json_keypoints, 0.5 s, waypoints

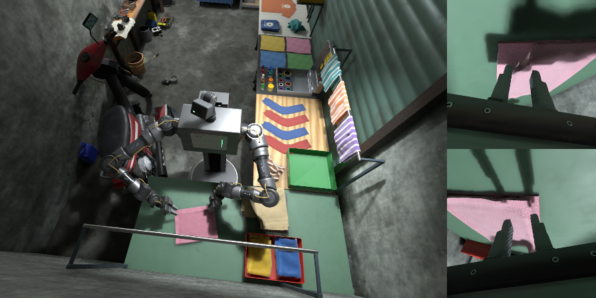R 490 -191 847, 17 56 -81, -91 -24 -35, 29. L 445 32 847, 43 -41 -81, 90 24 36, 28. Base. Camera 771 124 2278, -48 -3 -88, -9 100 2
{"right": {"points": [470.1, -258.2, 943.8, 512.0, -184.7, 855.3, 467.9, -196.3, 838.2]}, "left": {"points": [393.2, 81.0, 944.0, 466.3, 38.1, 855.8, 422.7, 26.4, 838.5]}, "base": [0.0, 0.0, 0.000]}

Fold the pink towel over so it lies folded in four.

{"right": {"points": [473.3, -266.3, 966.7, 513.4, -195.0, 874.8, 463.0, -208.5, 858.5]}, "left": {"points": [392.3, 89.9, 967.0, 463.8, 48.8, 875.5, 412.9, 35.2, 858.6]}}
